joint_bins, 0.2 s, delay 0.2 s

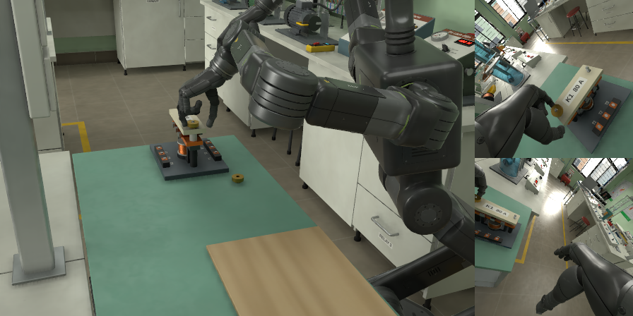R joints 13 124 23 126 105 -62 49, 415 -286 219, 0 0 -100, 100 0 0, 96, tips 15 -12 123, 21 106 124, 4 106 125, -13 107 122, -28 104 102. L joints 117 26 -89 107 70 -86 79, 520 30 133, 0 0 -100, -100 5 0, 26, tips 15 -19 124, 14 -77 125, 7 -43 74, -10 -40 66, -22 -39 60. Torso joints 170. Base. Camera 436 1139 556, -1 -91 -42, -100 0 2

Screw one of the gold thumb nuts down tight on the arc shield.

128 128 128 128 128 128 128 255 128 128 128 128 128 128 128 128 128 128 128 128 128 128 128 129 124 127 125 127 121 138 29 128 128 128 128 128 128 128 128 128 128 128 128 128 128 128 128 128 128 128
